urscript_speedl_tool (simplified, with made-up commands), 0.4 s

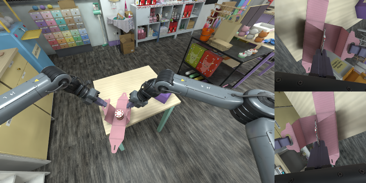R -49 512 315, -59 81 4, 81 59 -5, 1. L -202 510 323, 59 81 -3, 81 -59 -5, 1. Base. Camera 670, 0 77 64, 100 0 0

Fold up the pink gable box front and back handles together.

right: speedl(in_tool([0.000, 0.159, -0.055, 0.62, 0.00, 0.00]), a=5)
right: rq_move(251)
left: speedl(in_tool([0.000, -0.158, -0.054, -0.62, 0.00, 0.00]), a=5)
left: rq_move(252)
set_base([0.000, 0.000, 0.000])
